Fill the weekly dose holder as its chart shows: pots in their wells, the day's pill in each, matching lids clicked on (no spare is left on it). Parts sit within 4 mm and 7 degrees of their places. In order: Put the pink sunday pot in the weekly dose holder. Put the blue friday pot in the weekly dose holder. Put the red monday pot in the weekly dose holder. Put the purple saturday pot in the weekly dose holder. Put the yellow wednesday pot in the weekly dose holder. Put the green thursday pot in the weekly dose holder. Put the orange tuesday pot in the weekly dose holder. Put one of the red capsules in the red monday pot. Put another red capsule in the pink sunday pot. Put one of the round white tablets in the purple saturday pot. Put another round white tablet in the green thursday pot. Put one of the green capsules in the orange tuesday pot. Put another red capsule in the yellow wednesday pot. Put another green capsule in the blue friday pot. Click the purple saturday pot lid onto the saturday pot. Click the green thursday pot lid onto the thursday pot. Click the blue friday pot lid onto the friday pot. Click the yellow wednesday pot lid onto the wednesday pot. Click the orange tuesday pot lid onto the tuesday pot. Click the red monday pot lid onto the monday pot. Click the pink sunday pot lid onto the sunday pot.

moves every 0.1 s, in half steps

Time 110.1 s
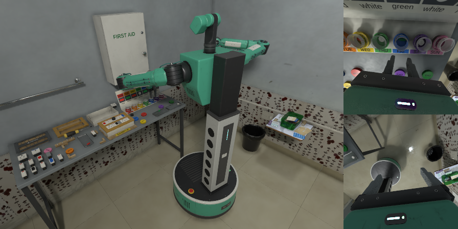C531 R594636668500600500587500550110e685592650 L454695642499600500583500556034e416623560

L567498420500510500500
L568502421499510498500
L561508431499512498500
L550514441499514498500
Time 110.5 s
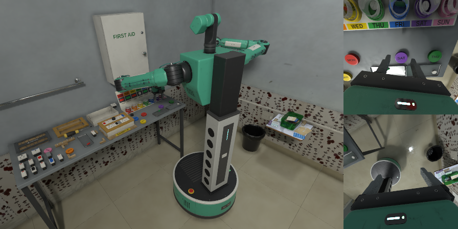C531 R594636668500600500587500550110e685592650 L468697627500600500587500549058e413624554

L529514465
L510508487
L501502497500500500500
hold
hold
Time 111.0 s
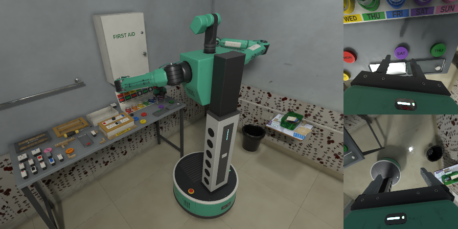C531 R594636668500600500587500550110e685592650 L470698624500600500588500547058e413626553

L502526499
L501554502
L500560500
L500548500
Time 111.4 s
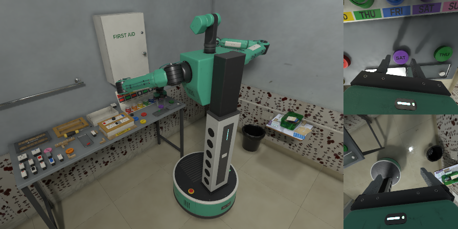C531 R594636668500600500587500550110e685592650 L471707625500600500588500547058e415630553

L501526497
hold
hold
L499500498500500500480
